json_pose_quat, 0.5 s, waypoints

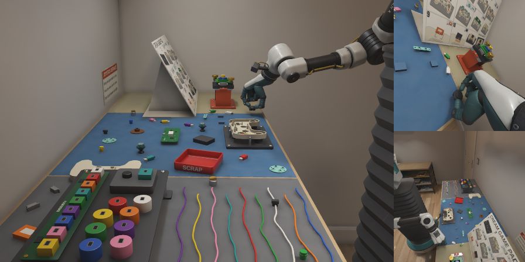R 343 -527 26, 0 0 -100, 49 -87 0, 12, tips 17 27 106, 18 65 108, 6 44 67, -10 41 60, -22 40 54. Base. Camera 730 753 372, -13 -94 -31, -99 14 0
{"arm": {"position": [0.343, -0.527, 0.026], "rotation": [0.002, -0.968, -0.251, 0.001], "gripper": 0.012, "thumb": [0.017, 0.027, 0.106], "index": [0.018, 0.065, 0.108], "middle": [0.006, 0.044, 0.067], "ring": [-0.010, 0.041, 0.060], "little": [-0.022, 0.040, 0.054]}, "base": [0.000, 0.000, 0.000]}

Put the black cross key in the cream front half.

{"arm": {"position": [0.353, -0.509, 0.057], "rotation": [-0.002, -0.969, -0.247, 0.003], "gripper": 0.008, "thumb": [0.018, 0.029, 0.105], "index": [0.019, 0.062, 0.106], "little": [-0.021, 0.040, 0.055]}}
